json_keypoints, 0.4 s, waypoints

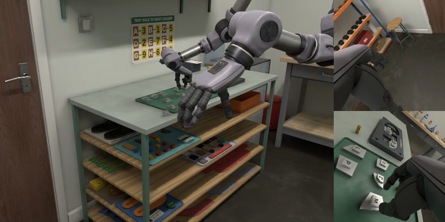R 274 -543 916, -5 -3 -100, -95 -30 6, 14, tips 15 26 125, 22 67 126, 5 44 74, -11 40 66, -27 37 59. L 592 425 1133, 0 0 -100, -100 0 0, 96, tips 15 12 123, 26 -105 124, 5 -106 125, -16 -106 122, -40 -102 103. Base. Camera 881 1010 1389, -29 -89 -35, -95 31 1
{"right": {"points": [280.3, -539.5, 1036.0, 290.0, -537.6, 915.2, 257.8, -547.9, 917.2], "thumb": [14.8, 26.3, 124.7], "index": [22.2, 66.9, 125.9], "middle": [5.0, 43.5, 74.5], "ring": [-11.3, 39.8, 66.1], "little": [-27.0, 37.2, 59.2]}, "left": {"points": [592.4, 424.5, 1252.7, 534.4, 424.7, 1132.7, 650.4, 424.7, 1132.8], "thumb": [15.0, 12.0, 123.1], "index": [25.9, -105.4, 124.4], "middle": [5.0, -106.2, 125.3], "ring": [-16.1, -106.3, 121.7], "little": [-39.7, -102.0, 103.2]}, "base": [0.0, 0.0, 0.000]}

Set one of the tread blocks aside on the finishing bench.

{"right": {"points": [281.0, -540.8, 999.8, 290.9, -540.3, 879.0, 258.6, -550.2, 881.1], "thumb": [14.9, 26.4, 124.8], "index": [22.0, 67.1, 125.9], "middle": [5.0, 44.3, 74.0], "ring": [-11.5, 39.8, 66.2], "little": [-27.2, 37.1, 59.2]}, "left": {"points": [592.5, 424.6, 1252.9, 534.5, 424.7, 1132.9, 650.5, 424.6, 1132.8]}, "base": [-0.2, -0.2, 0.000]}
